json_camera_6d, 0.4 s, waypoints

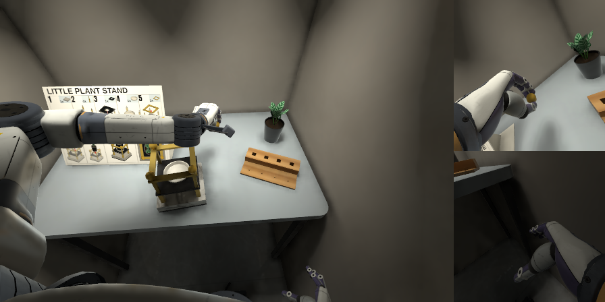R 237 437 624, -40 3 92, 83 -42 37, 96, tips 15 -12 123, 21 106 124, 4 106 125, -13 107 122, -28 104 102. L -40 -94 674, 14 28 95, -17 95 -26, 15, tips 15 -32 124, 24 -63 125, 6 -62 125, -10 -41 58, -20 -37 58. Base. Camera 1429, 0 -66 -75
{"right": {"position": [0.237, 0.437, 0.624], "rotation": [-0.391, -0.909, -0.143, 0.831, -0.415, 0.371], "gripper": 0.096, "thumb": [0.015, -0.012, 0.123], "index": [0.021, 0.106, 0.124], "middle": [0.004, 0.106, 0.125], "ring": [-0.013, 0.107, 0.122], "little": [-0.028, 0.104, 0.102]}, "left": {"position": [-0.040, -0.094, 0.674], "rotation": [0.976, 0.122, -0.182, -0.167, 0.951, -0.260], "gripper": 0.015, "thumb": [0.015, -0.032, 0.124], "index": [0.024, -0.063, 0.125], "middle": [0.006, -0.062, 0.125], "ring": [-0.010, -0.041, 0.058], "little": [-0.020, -0.037, 0.058]}, "base": [0.000, 0.000, 0.000]}

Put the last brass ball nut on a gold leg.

{"right": {"position": [0.237, 0.437, 0.624], "rotation": [-0.391, -0.909, -0.143, 0.831, -0.415, 0.370], "gripper": 0.096, "thumb": [0.015, -0.012, 0.123], "index": [0.021, 0.106, 0.124], "middle": [0.004, 0.106, 0.125], "ring": [-0.013, 0.107, 0.122], "little": [-0.028, 0.104, 0.102]}, "left": {"position": [-0.088, -0.076, 0.605], "rotation": [0.997, -0.044, -0.059, 0.014, 0.901, -0.434], "gripper": 0.001, "thumb": [0.017, -0.052, 0.117], "index": [0.022, -0.051, 0.122], "middle": [0.006, -0.052, 0.121], "ring": [-0.010, -0.041, 0.058], "little": [-0.020, -0.038, 0.057]}, "base": [0.000, 0.000, 0.000]}
